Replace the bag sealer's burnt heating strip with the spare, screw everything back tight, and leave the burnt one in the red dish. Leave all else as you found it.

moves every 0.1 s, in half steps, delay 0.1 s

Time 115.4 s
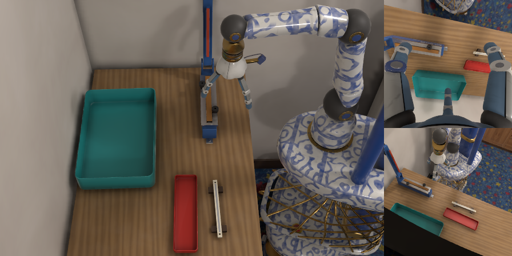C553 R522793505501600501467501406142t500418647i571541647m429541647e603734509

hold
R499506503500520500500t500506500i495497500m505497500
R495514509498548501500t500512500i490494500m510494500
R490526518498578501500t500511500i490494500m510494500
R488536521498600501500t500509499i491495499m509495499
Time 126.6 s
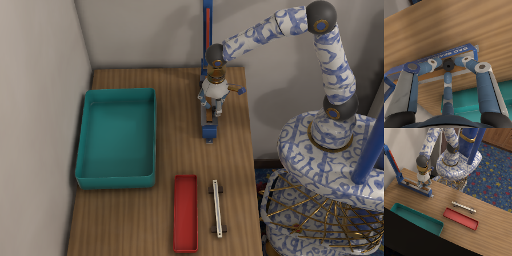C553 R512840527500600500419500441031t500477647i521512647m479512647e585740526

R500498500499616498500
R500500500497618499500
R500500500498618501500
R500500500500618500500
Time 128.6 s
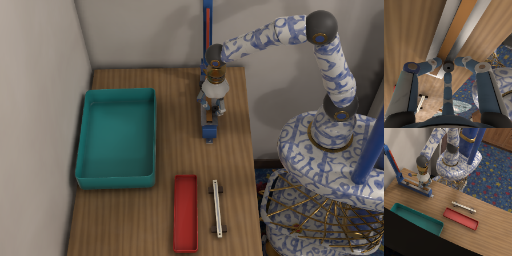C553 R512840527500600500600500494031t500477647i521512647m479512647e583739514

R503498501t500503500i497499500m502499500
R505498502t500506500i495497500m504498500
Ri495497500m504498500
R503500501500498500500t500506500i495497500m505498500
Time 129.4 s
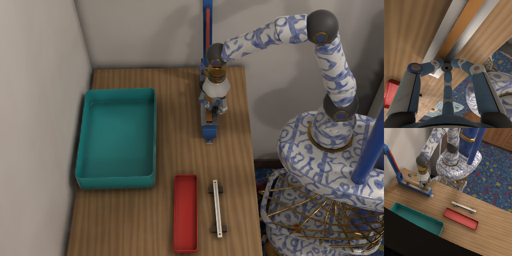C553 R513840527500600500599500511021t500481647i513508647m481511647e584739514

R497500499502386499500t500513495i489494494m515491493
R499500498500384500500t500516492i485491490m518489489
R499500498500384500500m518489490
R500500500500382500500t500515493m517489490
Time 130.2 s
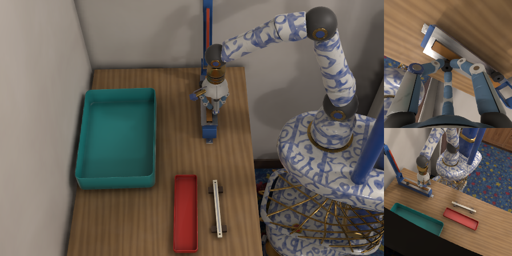C553 R512840527500600500492500600017t500483647i513506646m484510647e584739518

R502500504502384499500
R502498505502384499500i484493491m515488491
R502498505500382500500
R501500506500382500500
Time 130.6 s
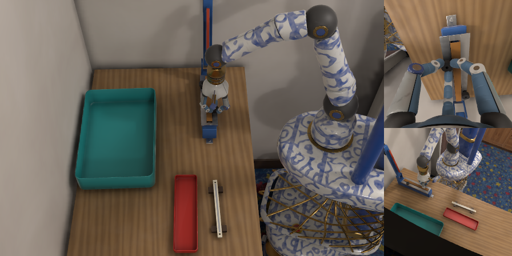C553 R512840526500600500414500551017t500483647i513506646m484510646e584739520

R502500508501382502500
R502500508503382501500
R499500507503384501500
R499500507503382501500i483493491m514487491
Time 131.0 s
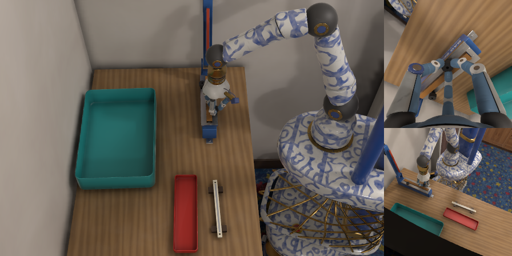C553 R513840526500600500405500469017t500483647i514506646m485510646e584739522

R497500508501384502500
R497500508500382500500e502506523
R496500506501382502500
R496500506501382502500m514485491
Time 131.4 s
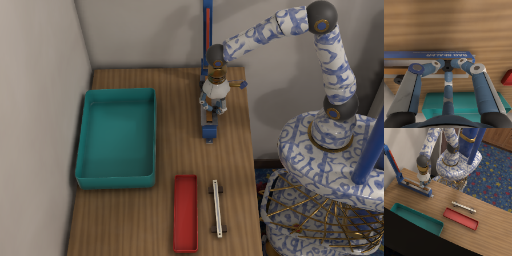C553 R513840526501600499460500408017t500484647i513507647m484510646e585740526

R495500504501382502500
R495500502501384502500
R495500502501382502500
R496500502501382502500e501508530
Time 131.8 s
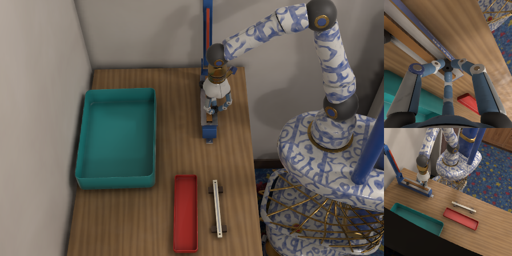C553 R513840527500600500532499405017t500484647i513508646m484510647e585741530

R496500500501382502500
R497500499501382502500
R497500499501382502500
R499500498500390500500e498526563
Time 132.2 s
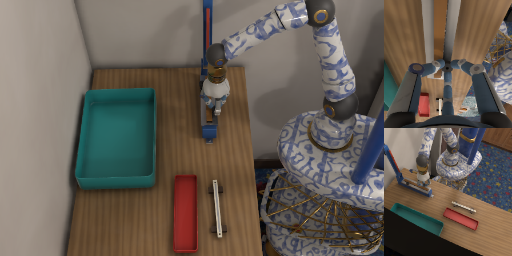C553 R513840527500600500596500472017t500484647i512508646m483509647e586743536

R499500498500430500500
hold
R500500496t500513494i490493494m515489492
R500500496500500500500t500514493i488492492m517489490
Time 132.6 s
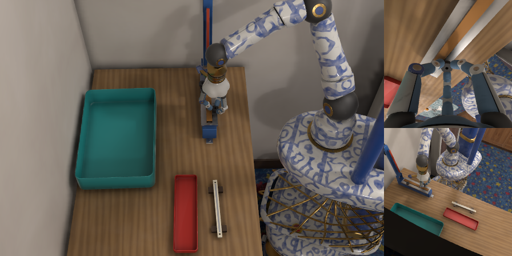C553 R513840527500600500599500513017t500483647i511508646m482508647e585746544

R500500500t500515493i487492492m518488490
hold
hold
hold
R501500497t500513494i488493493m515489491
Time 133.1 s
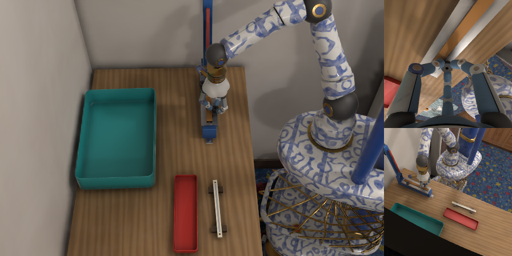C553 R512840527500600500599500514017t500484647i512507646m482509647e585746544

R501500497500504500500t500505498i495497498m506495497e500504509
R501500497500514500500t500499500i500501500m499500500e500508513
R501500497500532500500t500499500i501501500m499500500
R501500497500566500500t500499500i501501500m498500500
R499500498500598500500t500498500i501501500m498501500
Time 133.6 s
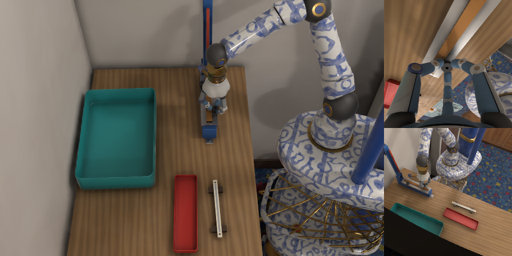C553 R513840527500600500600500503021t500482647i514508647m481510647e586747545

R499500498498614501500t500495499i503503499m496502499
R500500500498618501500t500496499i504504499m498502499
R500500500499616498500i505504499m500501499
R498498501499616498500i503501500m502500500
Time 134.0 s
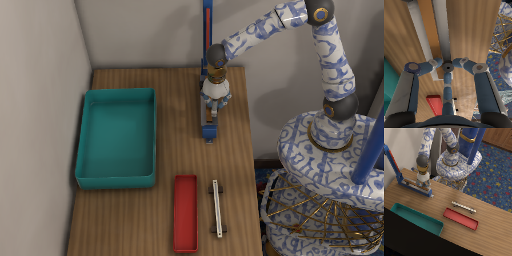C553 R513840527499600500574500433028t500477647i517510646m478512647e586743537

R498498501500616500500t500501500
R500500500500618500500i500499501
R500500500500618500500
R500500500500618500500
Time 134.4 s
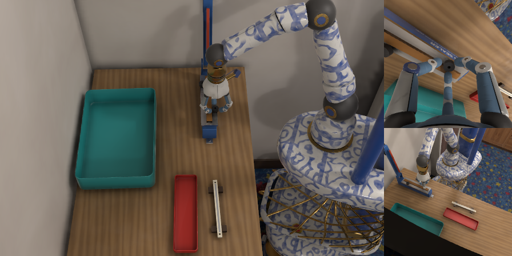C553 R512840527500600500499500400030t500478647i520511646m480512646e585741531

R500498500498616501500
R500500500498616501500
R498500501499618498500
R500500500499618498500
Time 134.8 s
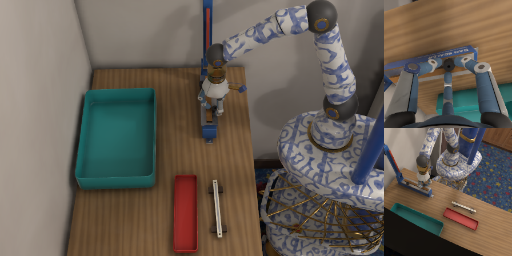C553 R512840527499600500425500434029t500478646i520511647m480512646e585740526

R500500500500618500500
R500500500498616501500
R500500500498618501500
R500500500500618500500
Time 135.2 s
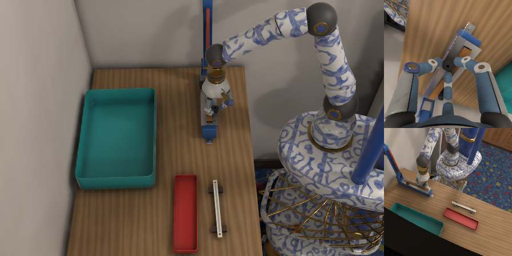C553 R512840527500600500401500513029t500478646i520511647m480512646e584740523

R500498500500618500500
R500498500498618501500
R500500500498616501500
R500500500499616498500
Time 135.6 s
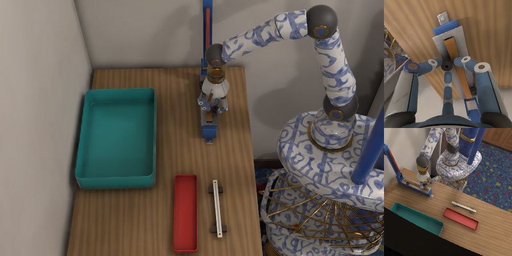C553 R512840527500600500436500577029t500478647i520511647m480512646e584739520

R500500500499618498500
R500500500500618500500
R502500499500618500500
R503500501498618501500
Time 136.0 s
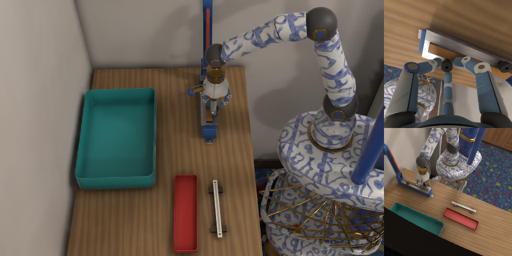C553 R512840527500600500525500597029t500478647i520511647m480512646e584739517

R503500501498618501500
R503498501500618500500
R501500502499618498500
R501500502500610500500
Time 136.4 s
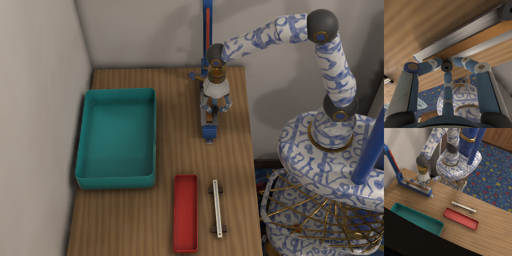C553 R513840527500600500589500545029t500478647i520511647m480512646e584739515

R501500502500570500500
R502498499500526500500
hold
R500500500
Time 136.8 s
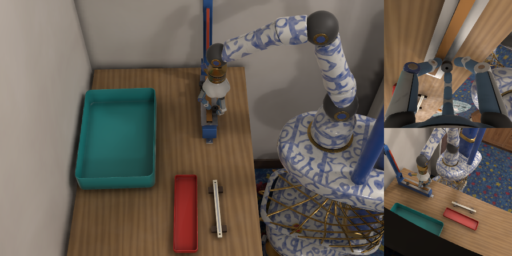C553 R513840527500600500600500494029t500478647i520511647m480512646e584739514

hold
hold
hold
R500502500
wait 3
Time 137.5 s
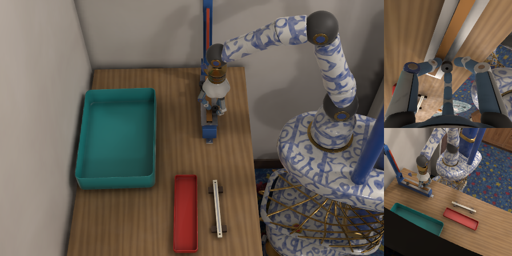C553 R513841527500600500600500495029t500478647i520511647m480512646e583739514

Rt500505500i495497500m504498500
hold
Rt500505500i495497500m504497500
R501498502500498500500t500500499i495497500m500500499
R501500502500488500500i495497500
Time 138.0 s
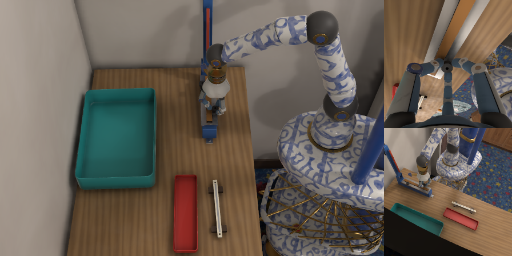C553 R513841527500600500600500495021t500482647i515508647m482510647e583739514

R500500500500470500500i497498500
R499500498500434500500t500506498i495497496m508496497
R497498499500402500500t500510497i491495494m512493495
R497498499500386500500t500511496i488493492m514492494
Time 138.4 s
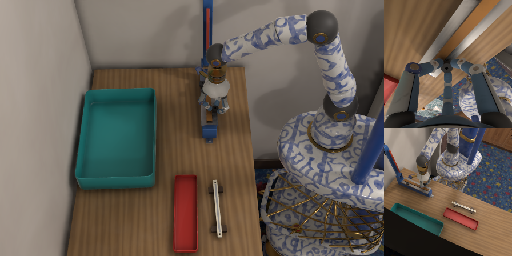C553 R513841527500600500596500528019t500481646i513507647m483510646e583739514

R497498499501382502500t500512495i487492492m514491493
R499498498501380502500t500513494i485491491m516490492
R500498500503382501500
R500498500502382499500
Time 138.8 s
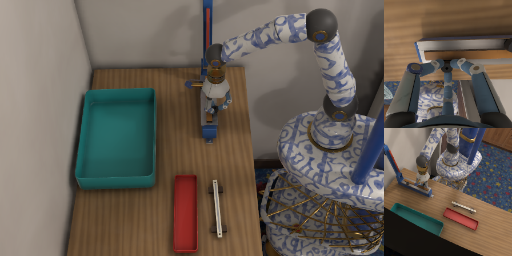C553 R512841527500600500543500590018t500482646i513507646m484510646e583739516

R500498500500384500500
R503498501500382500500
R503498503501382502500e504500518
R502498504502382499500
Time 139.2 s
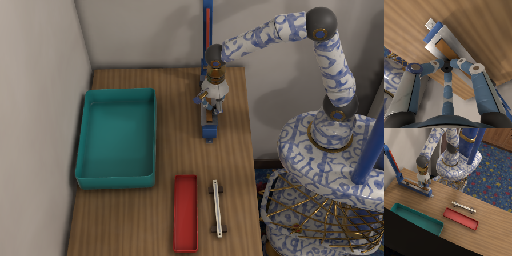C553 R512841527500600500471500596018t500482646i513506646m484509646e583739518

R502498505502382499500
R502498505500384500500i483493490m513490493
R502498505501382502500
R501498506501382502500
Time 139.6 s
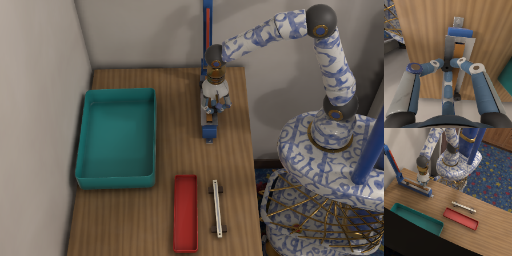C553 R512841526500600499405500532018t500482646i514506647m485510646e584740521

R501498506503382501500
R502498508502384499500
R499498507502382499500i481493490m512489493
R499500507501382502500
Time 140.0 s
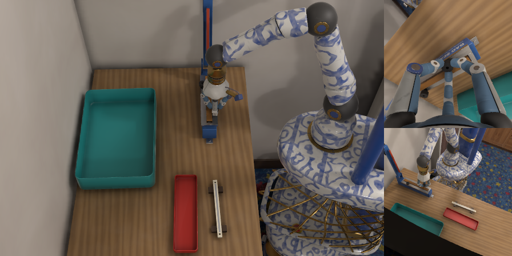C553 R513840526500600500414500450018t500483646i514506647m485510646e585740524

R497498508501382502500t500513494i481493489m512487492
R497498508501384502500e503504525
R496500506501384502500
R496498506501382502500
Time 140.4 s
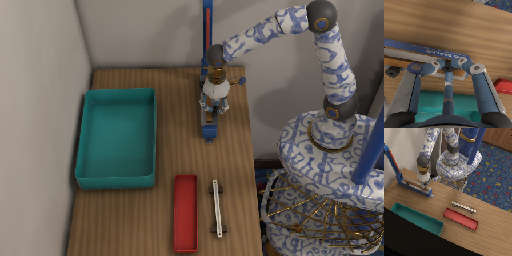C553 R513840526500600500470500405018t500483646i514507647m485510646e585740527

R495498504503382501500
R495498504503382501500
R496498502501384502500
R496500502500384500500t500511495i483490489m514486491
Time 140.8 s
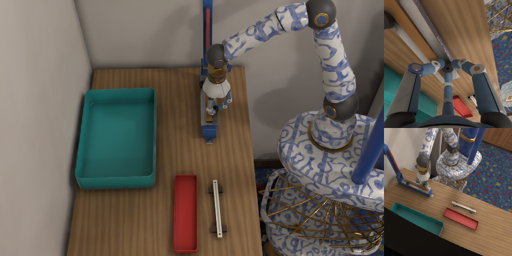C553 R513840527500600500560500420018t500484646i512508647m483510647e585741532

R496498502500382500500
R497498499501382502500e500516544
R499500498501388502500e500530568
R499498498500430500500i485490490m516488490
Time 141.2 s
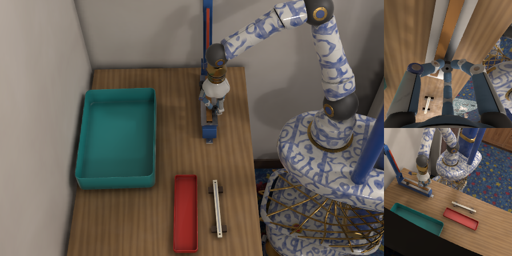C553 R513840527500600500600500492018t500483646i512508646m482509647e585744539

R499498498500472500500
Rt500511495i488492493m514491493
Ri486492492m515490492
Rt500510496i488493494m512492494
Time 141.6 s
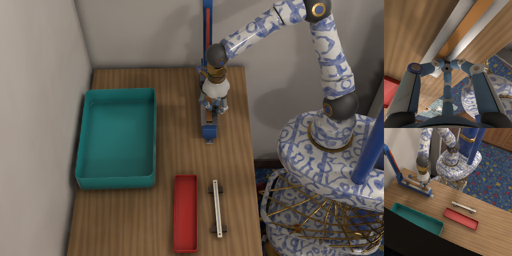C553 R513840527500600500599500514018t500483646i512507646m483509646e585747546

Rt500503499i496498498m504497498e499506512
R501500497500504500500t500499500i500500499m499500500
R501500497500516500500t500499500i501500499e500508513
R501500497500532500500t500498500i501501500m498500500
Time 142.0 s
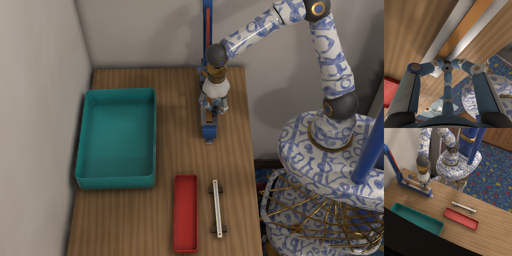C553 R513840527500600500599500512021t500481647i514508647m482510647e585748547

R500500500497566499500t500498500i501501500m498501500
R500500500497598499500t500497500m497501500
R500500500500614500500i501502499m499501500
R500498500500616500500m500499500
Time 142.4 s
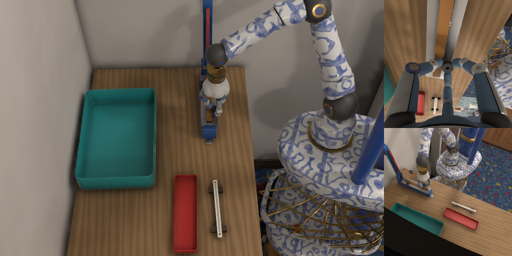C553 R513840527500600499592500460026t500478647i516509647m480511647e585746544

R500498500500618500500i503502500m501500500
R498498501500618500500
R497500499499618498500
R500500500499618498500
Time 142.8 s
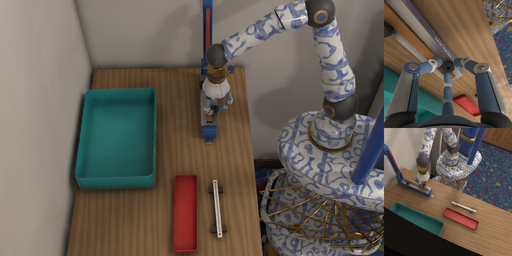C553 R513840527500600500540500408028t500478647i518511646m480511647e586743536

R500500500500616500500
R500498500500618500500i501500500
R500498500500616500500
R498500501498616501500
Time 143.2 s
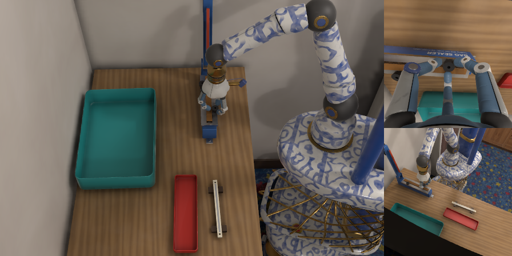C553 R512840527500600500458500409028t500478647i519511647m480511647e585741530

R500500500498618501500
R500500500499618498500
R500498500499616498500
R500500500500616500500
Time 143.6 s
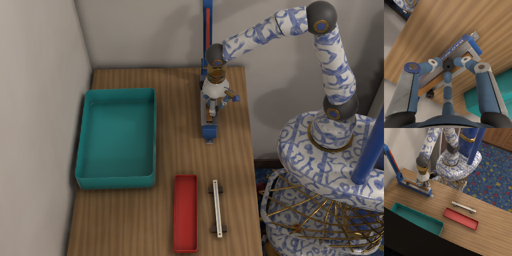C553 R512840527500600500404500472028t500478647i519511647m480511647e585740525

R501500502500618500500
R500500500498618501500
R498500501498618501500
R500500500500616500500
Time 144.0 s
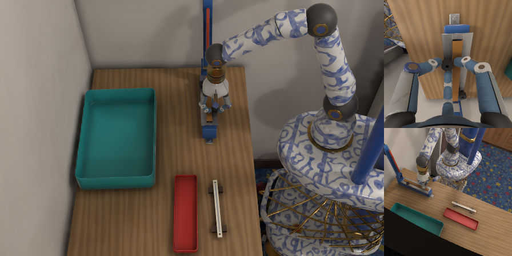C553 R512840527500600500421500561029t500477647i519511647m480511647e584740522

R500498500500618500500
R500498500500618500500
R500500500498618501500
R500500500497616499500
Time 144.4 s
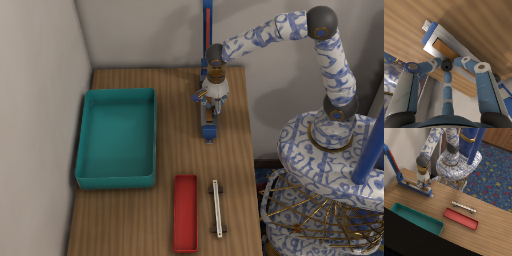C553 R512840527500600500483500599029t500477647i519511647m480511647e584739519

R503500501499618498500
R503500501500618500500
R503500501500618500500
R503498501500616500500e501498497
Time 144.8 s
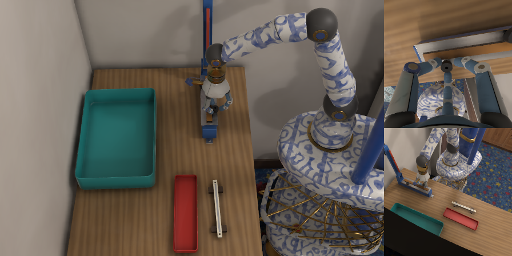C553 R513840527500600500570500571029t500477647i519511647m480511647e584739517

R501500502500610500500
R501500502500602500500
R502500499498574501500e500500485
R500498500500536500500
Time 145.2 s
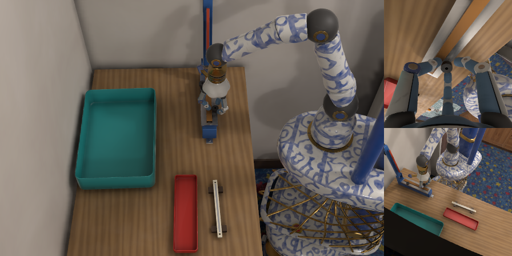C553 R513840527500600500600500503029t500477647i519511647m480511647e584739516

hold
hold
Rt500502500m501500500
R502500499500498500500t500506500i496498500m505498500
hold
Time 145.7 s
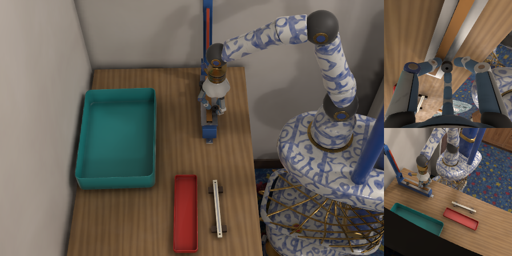C553 R513840527500600500600500494028t500478647i519511647m481511647e584739514

Rt500506500i496498500m502499500
R501500502500498500500t500501499i495498500m500500499
R501500502500486500500i496498500
R501500502500468500500i496498500
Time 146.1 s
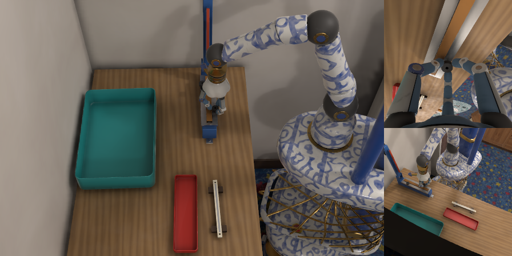C553 R513840527500600500600500495021t500482648i515509647m482511647e584739514

R500500500500434500500t500503499i499499499m502499499
R499500498500404500500t500508497i494496496m509495496
R499500498500386500500t500513495i488493493m515492493
R499500498500382500500t500516493i485492491m517491491
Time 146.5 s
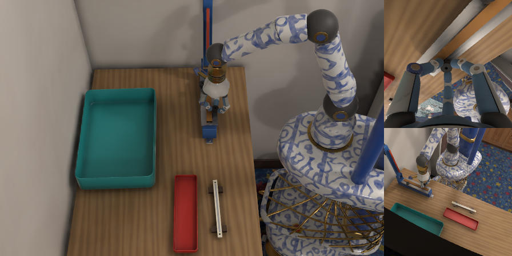C553 R513840527500600500596500528020t500481647i513507647m481510647e584739515

R499500498500382500500t500515493m516491492
R499498498502382499500
R502498499503382501500m515490492
R503500501500382500500
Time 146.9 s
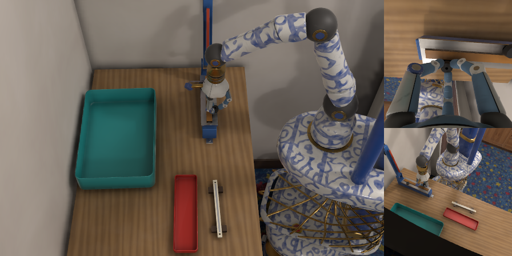C553 R512840527500600500543500590017t500483647i512506646m484510646e583739517

R503500501500382500500
R503498503500382500500
R503498503500382500500
R504500505502382499500
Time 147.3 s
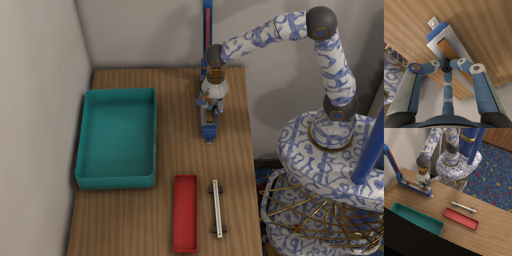C553 R512840526500600500451500587017t500482647i512506646m484510646e584739519

R502500505503382501500
R503498507503382501500
R502498508500382500500i484494491m513489492
R502500508500382500500e501502522
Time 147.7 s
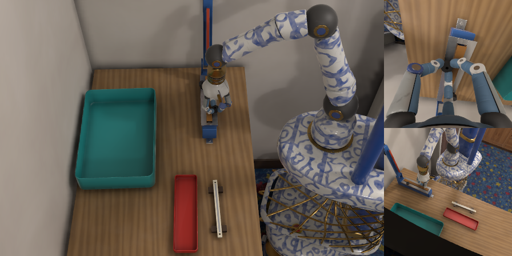C553 R512840526500600500402500521017t500483647i514506646m485510646e584739521

R499500507503384501500e504502523
R499498507503384501500i482493490m512488492
R499498507503382501500
R497500508500382500500
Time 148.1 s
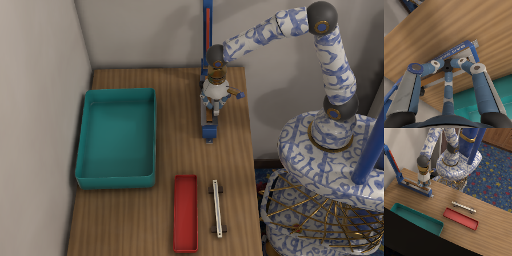C553 R513840526500600500419500441017t500483646i514507646m485511646e585740525

R496500506501382502500
R496498506501382502500i483493491m512486492
R495498504501382502500
R495500504501382502500
